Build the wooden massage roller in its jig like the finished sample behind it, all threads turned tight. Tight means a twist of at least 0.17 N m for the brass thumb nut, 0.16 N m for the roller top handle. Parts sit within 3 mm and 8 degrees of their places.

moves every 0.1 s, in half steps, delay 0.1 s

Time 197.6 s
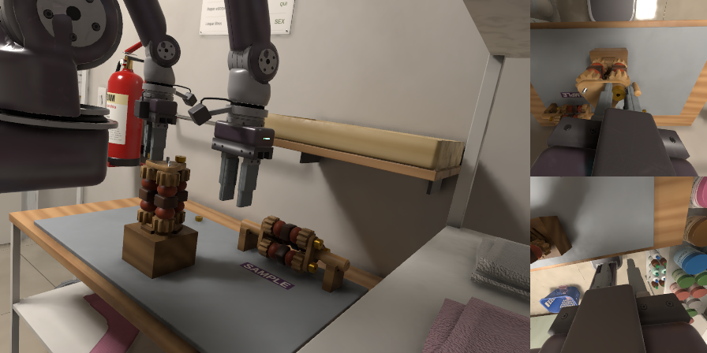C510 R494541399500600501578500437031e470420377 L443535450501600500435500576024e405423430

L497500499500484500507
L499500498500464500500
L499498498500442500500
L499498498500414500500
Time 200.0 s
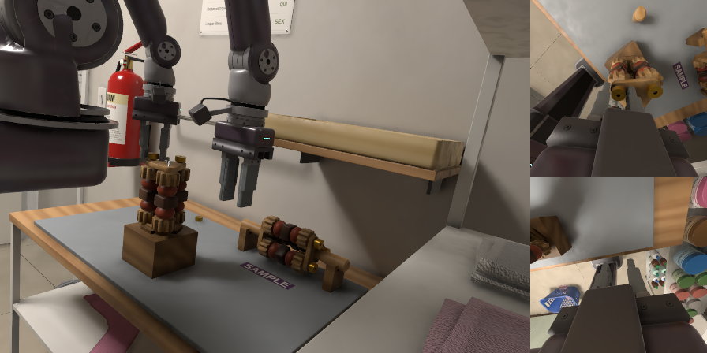C510 R494541399500600501578501437031e470420377 L443535450501600500595500531031e406423430

L496498498500384500500
L497498499500384500500
L497498499500390500500
L499498498500430500500
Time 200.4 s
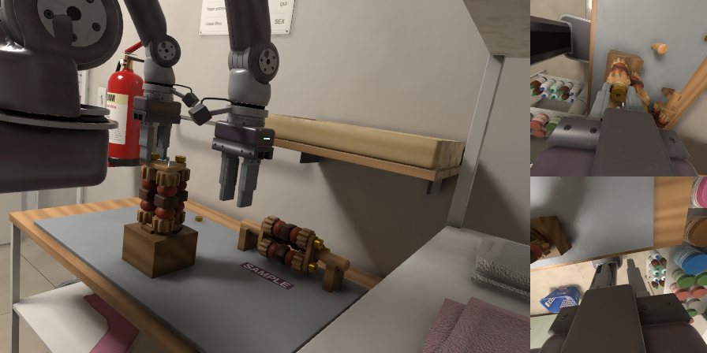C510 R494541399500600501578501437031e470420377 L443535450501600500541500591031e406423430

L498498497500472500500
hold
hold
L497500499502508499489
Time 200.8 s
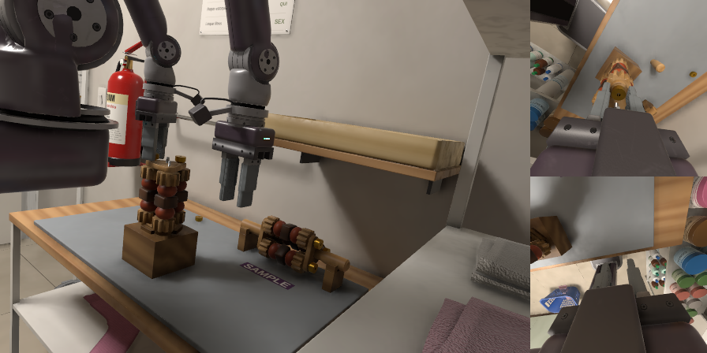C510 R494541399500600501578501437031e470420377 L443535450501600500520500598031e406423430

L497500499502516499500
L497498499500536500500
L497498499500558500500
L497498499500586500495
